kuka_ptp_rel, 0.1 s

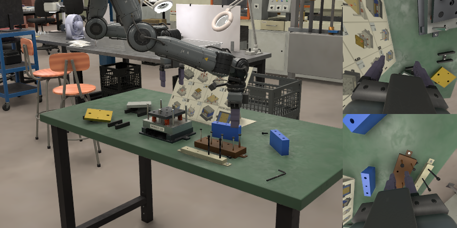R joints 15 7 -4 61 -30 -74 49, 487 -253 113, 0 0 -100, -31 -95 0, 27. L joints -17 2 1 104 -54 -87 -16, 300 199 171, 0 0 -100, -94 -34 0, 80. Torso joints 766. Base. Camera 116 -1790 622, 9 95 -29, 100 -9 -2

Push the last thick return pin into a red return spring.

R: PTP_REL {A1 0.83, A2 0.34, A3 0.18, A4 -1.44, A5 0.13, A6 0.63, A7 -0.61}
L: PTP_REL {A1 0.01, A2 0.01, A3 -0.06, A4 -0.02, A5 0.03, A6 0.01, A7 0.03}
